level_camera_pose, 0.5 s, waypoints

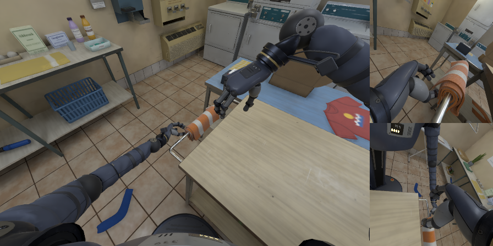R 148 293 295, 0 100 0, -96 0 -27, 67, tips 15 5 124, 23 88 125, 6 88 125, -10 40 66, -21 39 59. L -7 666 502, 88 42 23, 26 0 -97, 31, tips 15 -24 124, 24 -70 125, 6 -70 126, -10 -40 66, -22 -39 60. Base. Head 3 50. Camera 1441, 0 77 64, 100 0 0
R537573324500600500404500473067t500500500i500500500m500500500r500500500l500500500 L498667376588542523526500403031t500500500i500500500m500500500r500500500l500500500 B500500500 E500500

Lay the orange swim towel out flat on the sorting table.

Rt500501500 L502668380587543524526500404032r500500499l501500499
